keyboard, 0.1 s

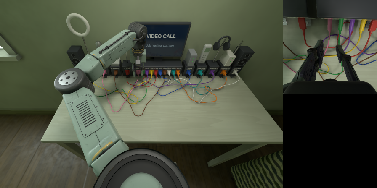R -19 483 585, -1 100 3, 100 0 2, 32. Base. Head 0 50. Camera 575, 0 76 65, 100 0 0

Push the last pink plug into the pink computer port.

> d3 r13 s23 z36
